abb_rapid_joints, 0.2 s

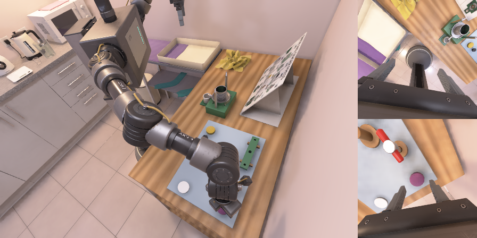R joints 95 57 -125 46 -68 23 42, 497 -686 75, 0 0 -100, 65 -76 0, 61. L joints 134 21 -86 121 -84 45 -166, 367 121 413, 0 0 -100, 0 -100 0, 110. Torso joints 714. Camera 484 -844 766, -19 63 -76, 98 7 -19
T_ROB_R: MoveAbsJ [95.1,57.5,-125.3,46.4,-68.4,22.8,42.0], vmax, fine, tool0;
T_ROB_R: g_MoveTo 61.2;
T_ROB_L: MoveAbsJ [133.6,21.2,-85.8,121.2,-83.9,45.0,-165.9], vmax, fine, tool0;
T_ROB_L: g_MoveTo 110.0;
Set_torso [714.4];

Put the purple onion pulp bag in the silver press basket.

T_ROB_R: MoveAbsJ [95.0,57.4,-125.3,46.3,-68.4,22.8,42.0], vmax, fine, tool0;
T_ROB_L: MoveAbsJ [133.5,21.2,-85.9,121.1,-83.9,44.9,-165.9], vmax, fine, tool0;
